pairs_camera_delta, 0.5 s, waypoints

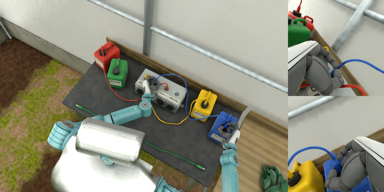R 433 155 1419, -36 -56 74, 92 -36 18, 15, tips 17 26 107, 17 68 107, 7 43 74. L 81 -97 1556, 71 -44 54, 67 67 -33, 0, tips 18 -36 106, 19 -53 108, 7 -44 65. Base. Camera 2305, 3 -45 -89

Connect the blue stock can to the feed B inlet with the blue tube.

R: position x=+0 y=+0 z=+0 grip=-1 thumb thumb_x=+0 thumb_y=+0 thumb_z=-1 index index_x=+0 index_y=+0 index_z=+0 middle middle_x=+0 middle_y=+0 middle_z=+0 | L: position x=-4 y=+9 z=+15 rotation rx=-1.7 ry=-1.6 rz=+0.9 grip=+1 thumb thumb_x=+4 thumb_y=-28 thumb_z=-21 index index_x=+6 index_y=+25 index_z=-22 middle middle_x=+0 middle_y=-2 middle_z=-1 | base forward=+0 left=+0 turn_left=+0.0
